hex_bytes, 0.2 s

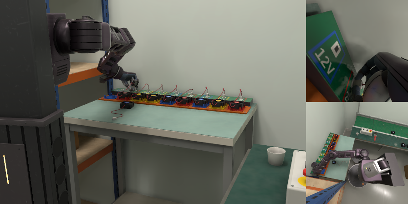R -96 353 1590, 55 82 -15, 47 -15 87, 3, tips 13 28 90, 15 49 93, 5 38 53, -8 36 47, -19 35 43. Base. Camera 379, -1 25 97, 100 3 0

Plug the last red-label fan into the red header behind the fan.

8157F480F7EC7F780DFFF800800800800800800800800800800800800800800800800800800
